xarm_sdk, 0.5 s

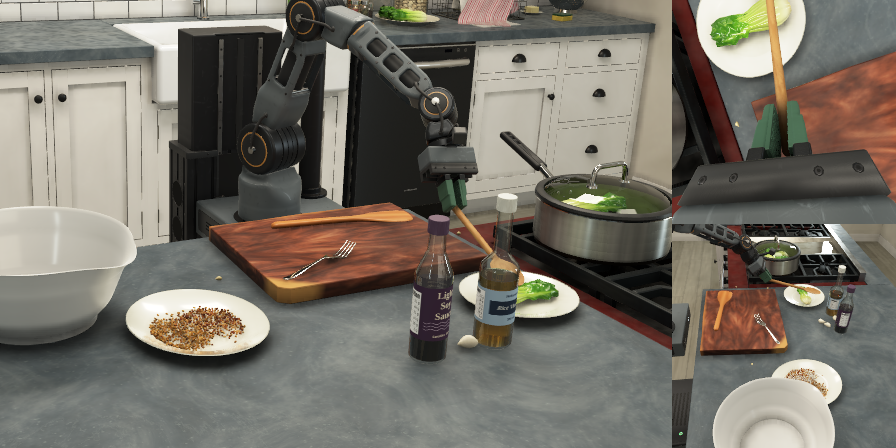R 566 121 1044, 60 -15 -78, -18 -98 5, 11. Camera 2032 -1020 1638, -81 49 -33, 50 86 5
arm.set_servo_cartesian([566.0, 121.3, 1044.0, 176.3, -38.2, -8.4])
arm.set_gripper_position(104)

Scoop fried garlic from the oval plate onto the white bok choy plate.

arm.set_servo_cartesian([581.2, 131.9, 1043.1, 153.5, -33.0, 12.4])
arm.set_gripper_position(0)
